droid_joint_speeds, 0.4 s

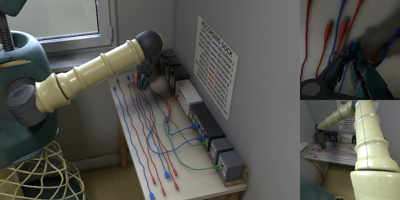R joints 110 4 55 89 -52 -62 -19, 684 168 783, -20 3 -98, 97 -11 -20, 16. Torso joints 535. Base. Camera 76 -1419 1904, 31 75 -59, 92 -38 0

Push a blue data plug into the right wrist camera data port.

[0.06, -0.02, -0.05, 0.06, -0.16, 0.13, 0.11, 0.86, -0.002, 0.000, 0.000, 0.000]
